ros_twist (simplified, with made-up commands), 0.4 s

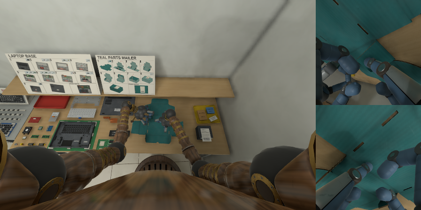R 523 -64 22, 14 10 -98, 3 99 11, 15, tips 0 -1 179, 34 0 132, 0 34 132, -34 0 132. L 571 76 48, -3 -64 -77, 4 77 -64, 15, tips 0 1 179, 34 0 132, 0 -34 132, -34 0 132. Base. Head 0 60. Camera 100 0 1108, 50 0 -87, 0 -100 0

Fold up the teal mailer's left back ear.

right_twist: {linear: {x: -0.014, y: 0.058, z: 0.036}, angular: {x: 0.19, y: 0.03, z: 0.01}}
right_gripper: {position: 0.033}
right_thumb: {thumb_x: 0.000, thumb_y: 0.001, thumb_z: 0.000}
right_index: {index_x: 0.000, index_y: 0.000, index_z: 0.000}
right_middle: {middle_x: 0.000, middle_y: 0.000, middle_z: 0.000}
right_ring: {ring_x: 0.000, ring_y: 0.000, ring_z: 0.000}
left_twist: {linear: {x: -0.041, y: 0.142, z: 0.014}, angular: {x: 0.14, y: -0.01, z: 0.01}}
left_gripper: {position: 0.015}
left_thumb: {thumb_x: 0.000, thumb_y: -0.003, thumb_z: 0.000}
left_index: {index_x: 0.000, index_y: 0.000, index_z: 0.000}
left_middle: {middle_x: 0.000, middle_y: 0.000, middle_z: 0.000}
left_ring: {ring_x: 0.000, ring_y: 0.000, ring_z: 0.000}
cmd_vel: {linear: {x: 0.000, y: 0.000}, angular: {z: 0.000}}
head: {pan: 0.00, tilt: 0.00}
